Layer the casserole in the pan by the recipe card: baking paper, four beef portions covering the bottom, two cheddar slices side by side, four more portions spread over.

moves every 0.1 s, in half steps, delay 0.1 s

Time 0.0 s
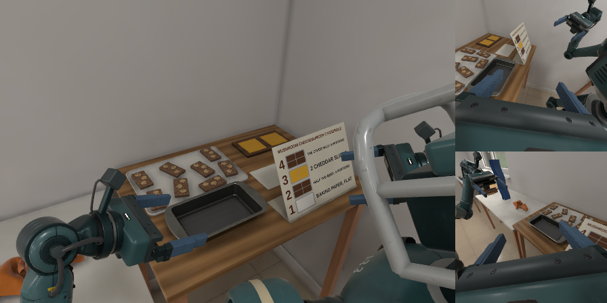C532 R565592373407532520514479597110e645645367 L485598346571537560563504423110e450641273

hold
L503500502500502500500
R498500499 L510500503501506503500
R496498500501498503500 L521500508500512507500
R491498499501496505500 L534500513501518510500
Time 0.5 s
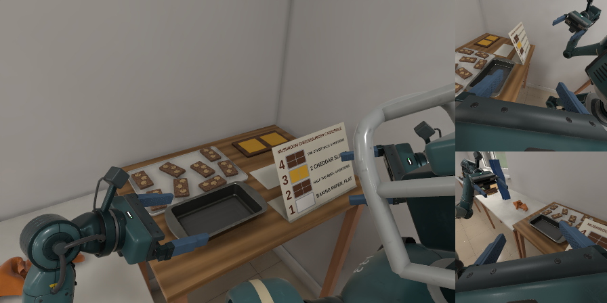C532 R565592373407531520513479597110e645645367 L487598347572538558561506421110e449640273

R488498500502494508500 L544502517502524513500
R486496501504494509500 L550506518501528517500
R485494502504494509500 L552512515500528519500
R481492500504492512500 L551518512498528520500
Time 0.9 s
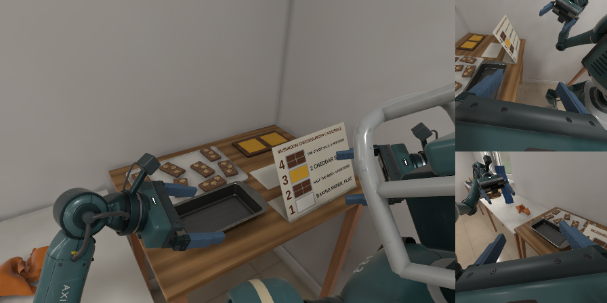C532 R562592373405526516511477597110e643647365 L496598350577546544544512411110e444631277

R478494501504492516500 L546526509496528519500e468414507
R476492502505492519500 L538534506495526520500
R476492505507492520500 L527540502492520521500
R478490506507494520500 L513542498491516518500e486384485
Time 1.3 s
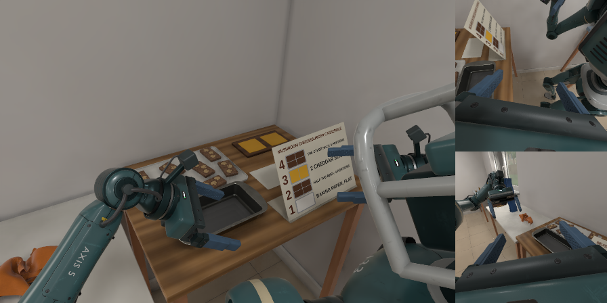C532 R558590374402513511507475596110e638652362 L506605352576559527523513404110e437613279

R477490507507496520500 L499546497491510515500e498384476
R476490509507496523500 L486548496489504514500e501432482
R477492512506498525500 L477550491487500513500e498522503
R480492514506502525500 L468550488488496512500e501602510
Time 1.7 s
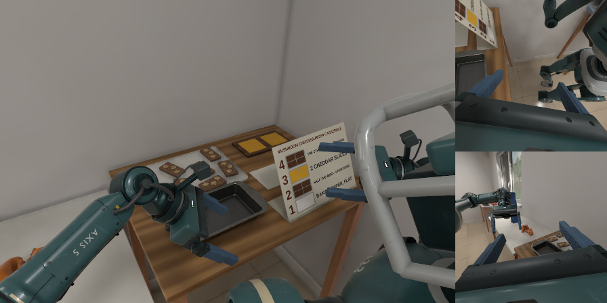C532 R553588375400497508509471595110e633658356 L505614351570569517516508402110e435592275

R483492518507504523500 L458546484490492508500e512632503
R484494519507506523500 L448546478491486507500e525624485
R487496518505508524500 L440544476492480505500e532600466
R488498521505510524500 L434542470495476501500e543594456
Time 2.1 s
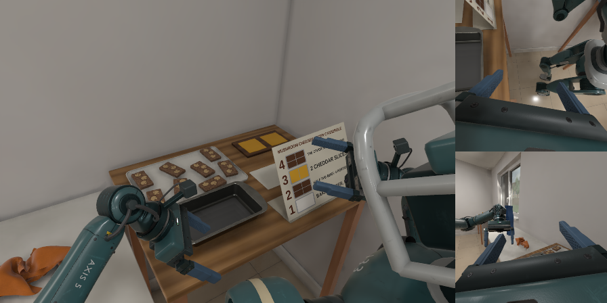C532 R549587379403479511517468593110e627664348 L495624347565574518524503403110e438616275

R489498522504512521500 L433538465496472500500
R491502523503514518500 L431538459499470497500e559576435
R494504522504514516500 L435538457502468497500e560554426
R495504520503514514500 L439536454503466495500e565540418
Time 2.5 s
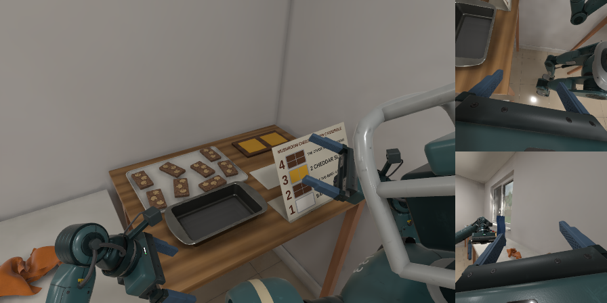C532 R547587384408464518530469590110e621668339 L481633340561573530544501410110e449635264

R497504517502512513500 L449534453505466491500e569530423
R498506515501510510500 L458534454506466490500e575522421
R499506513500510507500 L466532456508470491500e574514430
R498504511500508504500 L473528463507474492500e571518447
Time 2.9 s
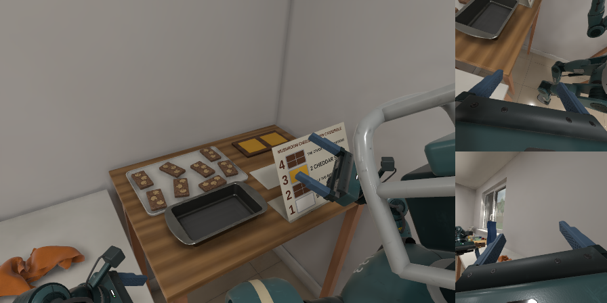C532 R546588388414457525540471587110e618670333 L470640330557567548565500424110e464643247

R499502506500506504500 L484524472506478494500e561520469
R499504506 L491516483505486496500
L496510491502492497500
L498504496
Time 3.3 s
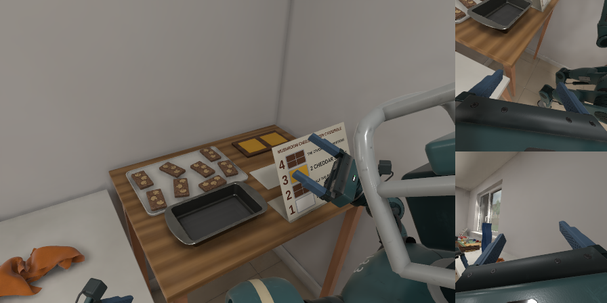C532 R546588389416454528544472585110e617670330 L467644325552562559575500433110e477646239

hold
hold
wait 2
L502498504503502499500
L508496510503504499500
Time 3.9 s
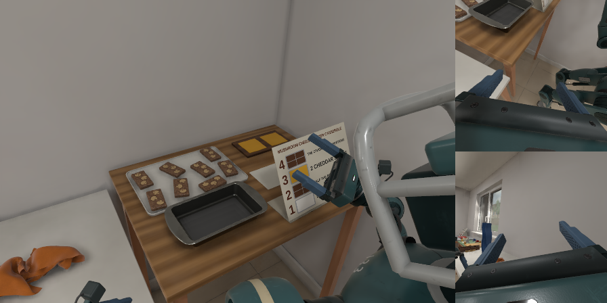C532 R546588389416454528544472585110e617670331 L467645325552562559575500434110e478647239

L513494517504508500500
L518492525507512500500
L524490530508516498500
L528488535510520499500
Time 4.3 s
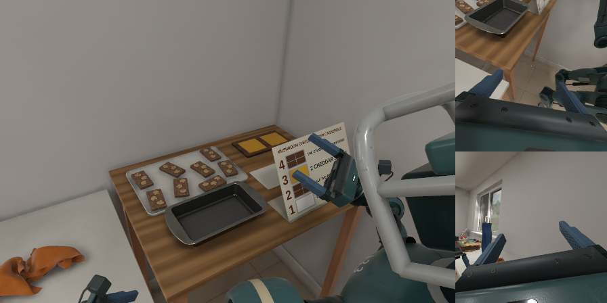C532 R546588389416454528544472585110e617670331 L470643328556560558571502430110e476647241

L535484539512522500500
L541480541512526500500
L547478542512528500500
L553478541512530500500e455488541
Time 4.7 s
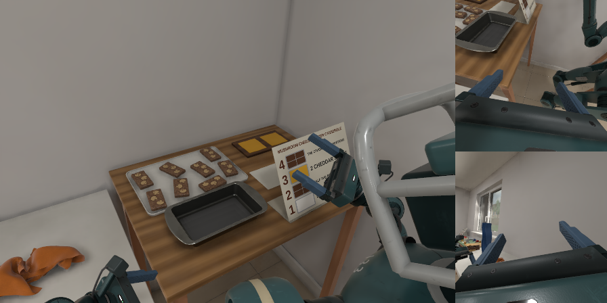C532 R546588389416454528544472585110e617670331 L477640336565555552558508419110e469647248

L556478538512532500500e453484544
L557478534512534500500e452482549
L560478529512534500500e451476550
L561480522508534502500e451470550
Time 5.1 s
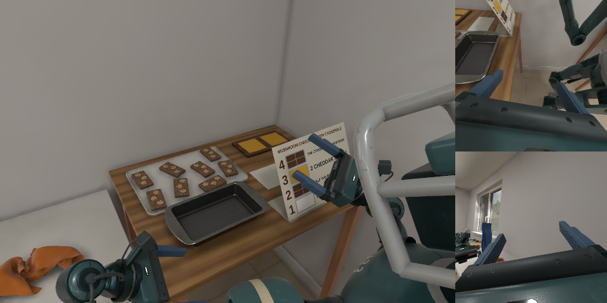C532 R546588389416454529544472585110e617670331 L489635344576552539537515408110e458644258

L560484517505534503500e450462552
L557488510504532505500e454454550
L551492505501530505500e456448546
L545498499499528506500e459442541
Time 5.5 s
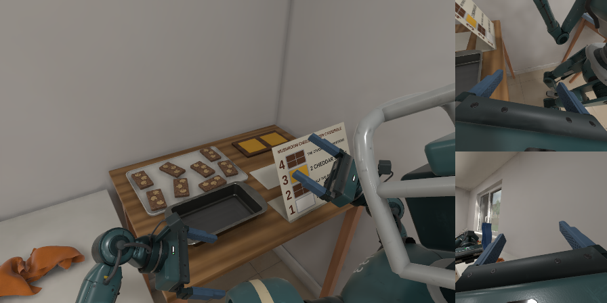C532 R546588389416454529544472585110e616670331 L502632348582552521513520403110e448636269

L536504494496524507500e462434536
L527508490495520509500e465428528
L514512488492516509500e470424519
L504514486490510508500e477420512
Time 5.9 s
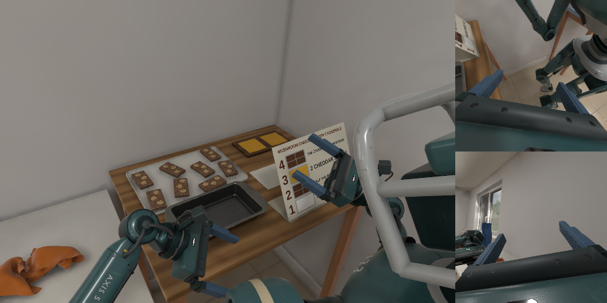C532 R546588389416454529544472585110e617671331 L510633347582558504493517402110e439622277

L495518485489504510500e482416503
L484520484488500512500e487418495
L474518485489494510500e491416483
L464518486489488510500e498416476
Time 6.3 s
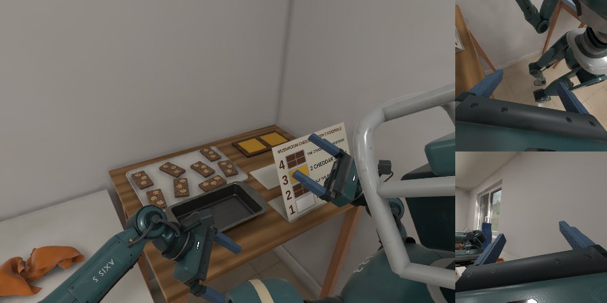C532 R546588389416454528544472585110e617670331 L509636344577564496488508401110e435605278

L456518483489482510500e504424465
Re493500496 L452516483490478508500e512430461
L446512482491474507500e517436452
L444512481492472505500e521442445
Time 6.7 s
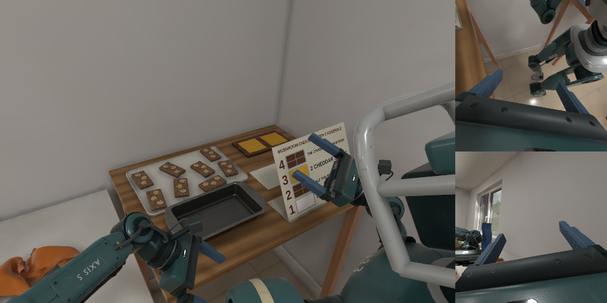C532 R546588389416454528544472585110e616670330 L501639341573568500499501400110e436588271

L444508481497470505500e527450444
L445508479498468503500e530458441
L445506479499466502500e532466442
L446506477500466500500e534474443
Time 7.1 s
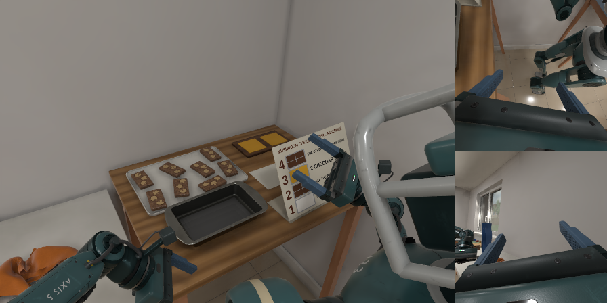C532 R546588389416454528544472585110e616671330 L489642337570570514522497402110e442577259

L451504478503466499500e537480443
L455504478504466498500e537488443
L459504478504468498500e536494447
L462504477504470498500e536496452
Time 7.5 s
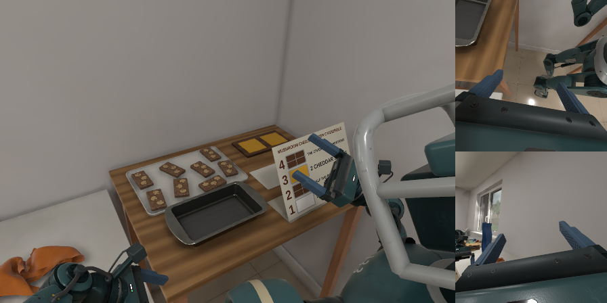C532 R546588389416454528544472585110e616671330 L479642332565569533546498411110e449573247

L467504478505472496500e534500455
L473504479505474496500e532504458
L478504482504478498500e529504466
L481504484504480498500e526504471
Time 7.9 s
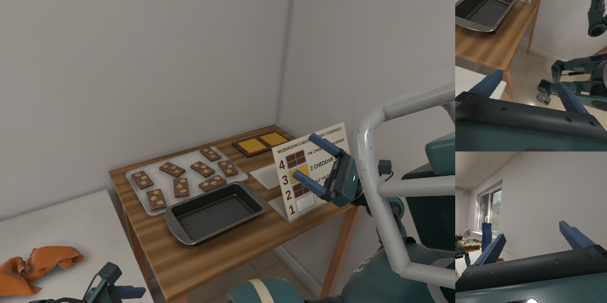C532 R546588389416454528544472585110e616670330 L471643328558565548564500423110e457573237

L485504486504484498500e522508476
L487504490504486498500e516506484
L491504492502490497500e512504488
L494502494501494498500
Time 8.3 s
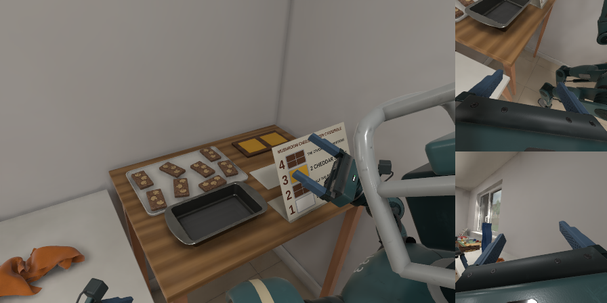C532 R546588389416454528544472585110e616670330 L468644325553562558573501432110e462574232

hold
hold
hold
B502499499
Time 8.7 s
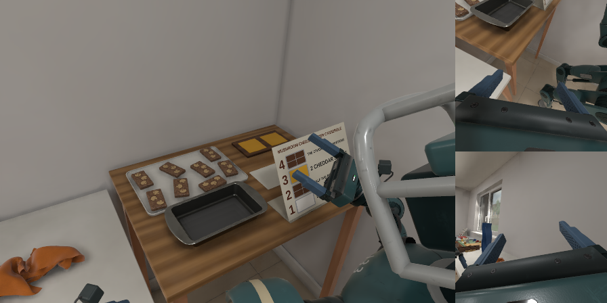C532 R546588389416454528544472585110e616670330 L467644325552562559575500434110e463574231

B509496496
B520493493
B531489489
B540485485
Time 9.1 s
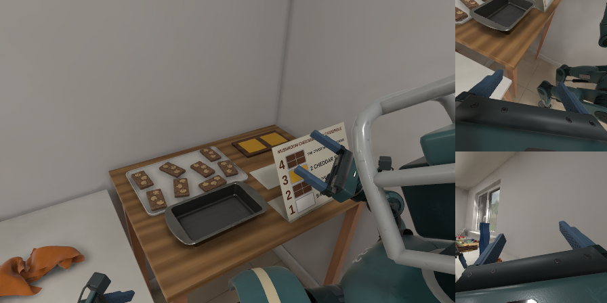C532 R549588395416454530545472585110e617671334 L469644332553562559574500433110e463574236

B547481482
B554478479
B559477478
B562476477
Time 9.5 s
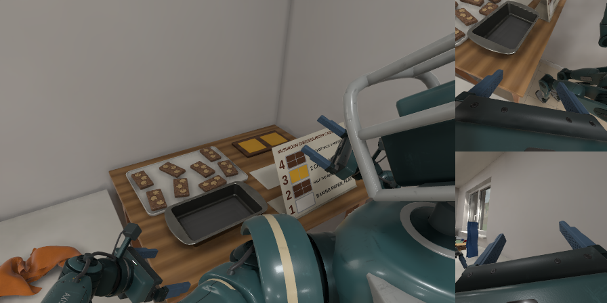C532 R559588418418454534550472582110e623671352 L475644360556562555570500429110e464574262

B562476477
B562475476
B559476477
R502500501 B555478479
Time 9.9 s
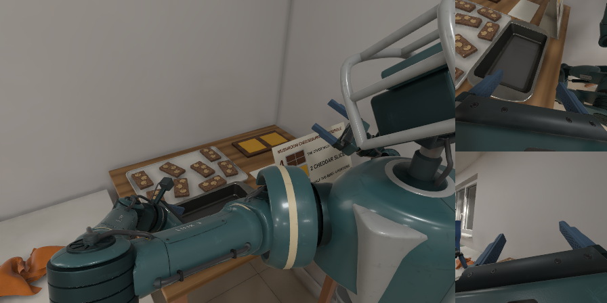C532 R574588448420454540556472578110e633670377 L486644395560562551565500424110e468574298

B549481482
B541484484
B532488487
B523491491
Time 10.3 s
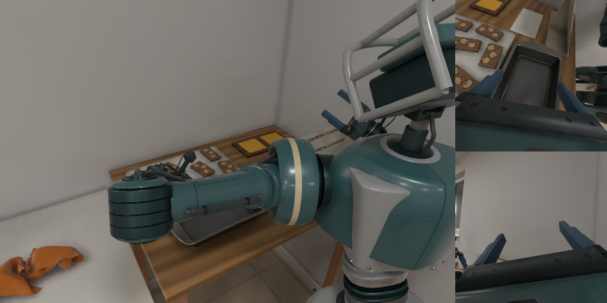C532 R586588469423455544560472575110e642670396 L496644421562562548561500421110e473574327

B513495495
hold
hold
hold
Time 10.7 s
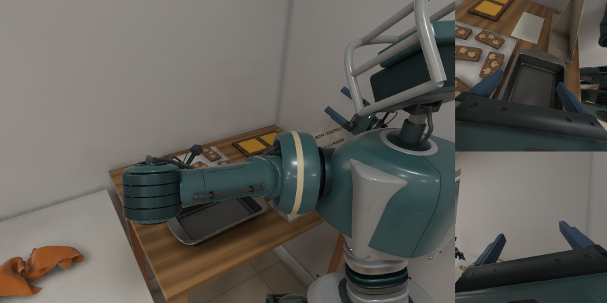C532 R589588473423454545561472574110e645670402 L499644427563562547560500420110e475574336

hold
hold
hold
E500501
E501509
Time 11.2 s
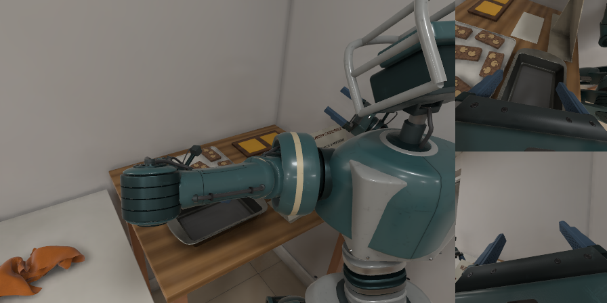C532 R589588473423454545561472574110e645670401 L498644426563562547560500420110e475574335

E502521
E503526
hold
hold
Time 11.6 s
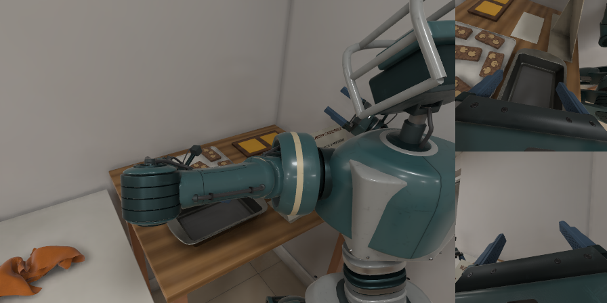C532 R589588473423454545561472574110e645670401 L498644426563562547560500420110e475574335

hold
hold
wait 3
L518504521500502500460
L537508545500502500460
